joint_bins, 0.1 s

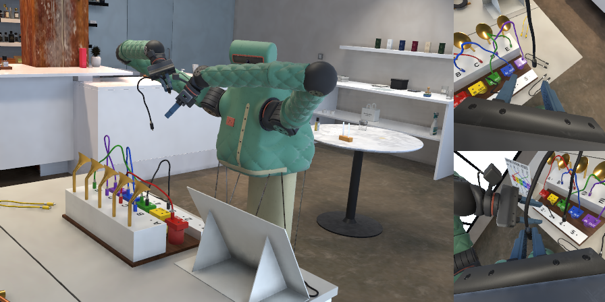R joints 128 54 -98 131 -55 47 -155, 535 -37 516, 14 72 -69, 79 -50 -36, 12. L joints 128 49 -105 136 -92 52 -133, 579 40 421, 44 -46 -77, -72 -69 0, 50. Torso joints 611. Base. Camera 1754 1642 780, -66 -71 -25, -74 67 6

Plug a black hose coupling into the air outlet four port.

128 128 128 128 128 128 128 0 128 128 128 128 128 128 128 116 128 128 128 128
